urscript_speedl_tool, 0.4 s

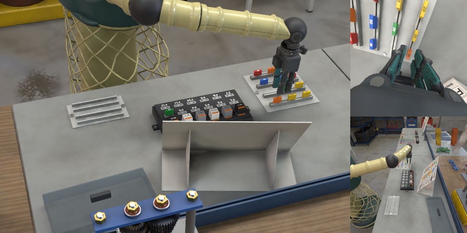R 407 1246 1598, -1 100 1, 31 2 -95, 23. Base. Camera 1336, 2 66 75, 100 -2 0

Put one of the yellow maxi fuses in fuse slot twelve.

speedl(in_tool([0.095, 0.000, 0.096, 0.00, 0.00, 0.00]), a=5)
rq_move(202)
set_base([0.000, 0.000, 0.000])
